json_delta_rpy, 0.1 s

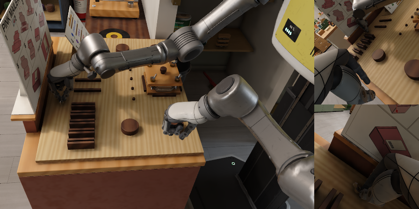R 786 -258 32, 8 -1 -100, 99 -15 8, 0, tips 17 44 134, 18 58 136, 7 47 79, -11 43 69. L 474 55 126, 0 0 -100, -83 55 0, 6, tips 16 -34 135, 17 -67 136, 7 -47 80, -11 -44 71. Base. Camera 741 522 735, -28 -67 -69, -95 28 11

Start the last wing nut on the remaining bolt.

{"right": {"position": {"x": -0.1, "y": 0.2, "z": 0.9}, "thumb": {"thumb_x": -0.9, "thumb_y": -4.9, "thumb_z": 1.9}, "index": {"index_x": -1.1, "index_y": 4.7, "index_z": 2.0}, "middle": {"middle_x": 0.0, "middle_y": 0.1, "middle_z": -1.4}, "ring": {"ring_x": 0.0, "ring_y": 0.0, "ring_z": -1.5}}}
